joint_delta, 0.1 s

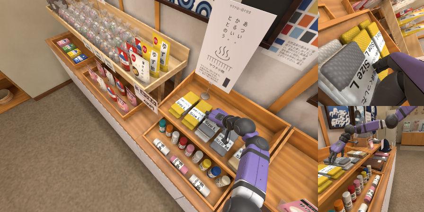R joints 54 42 47 -49 -47 -37, 521 -446 1092, 16 -37 -92, 92 40 0, 93, tips 15 -10 122, 24 103 119, 6 105 123, -9 31 78, -18 32 70. Torso joints 535. Base. Camera 267 -25 1807, 53 -20 -82, -35 -94 0

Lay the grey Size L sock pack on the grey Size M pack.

R500499502500499501500t500504500i500496501m500496500r500500499l500500501
